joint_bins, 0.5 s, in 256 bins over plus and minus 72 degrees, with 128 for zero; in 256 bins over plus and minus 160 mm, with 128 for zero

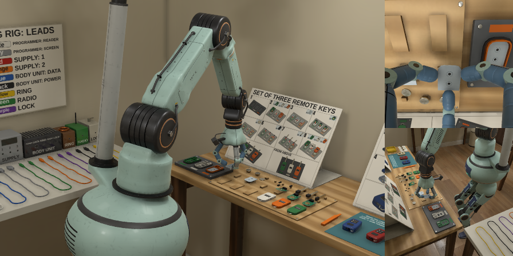R joints -36 42 97 -8 35 -35, 409 314 42, 1 0 -100, 22 98 0, 33, tips 0 -25 132, 23 13 133, -20 12 132. Torso joints 287. Base. Camera -509 -1327 770, 40 87 -30, 91 -41 2

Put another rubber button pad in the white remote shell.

107 138 114 126 134 149 55 128 128 128 128 128 128 128 128 128 128 128 128 128
